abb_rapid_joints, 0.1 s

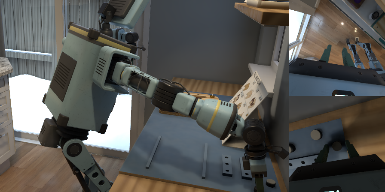R joints 94 90 -93 44 -74 61 -5, 293 -864 31, 18 -18 -97, -69 -73 0, 53. L joints 123 68 -94 121 97 -94 -149, 407 324 155, 0 1 -100, -37 -93 -1, 35. Torso joints 451. Base. Camera -507 -1392 638, 49 81 -33, 86 -50 5
T_ROB_R: MoveAbsJ [94.4,90.4,-93.4,44.4,-74.0,61.4,-4.9], vmax, fine, tool0;
T_ROB_R: g_MoveTo 53.2;
T_ROB_L: MoveAbsJ [123.0,68.0,-93.6,120.8,97.4,-94.3,-148.9], vmax, fine, tool0;
T_ROB_L: g_MoveTo 35.4;
Set_torso [451.2];
Set_base [0.0,0.0,0.0];

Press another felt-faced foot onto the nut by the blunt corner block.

T_ROB_R: MoveAbsJ [94.1,90.2,-93.7,44.0,-73.6,61.0,-5.2], vmax, fine, tool0;
Set_base [0.1,0.1,0.0];
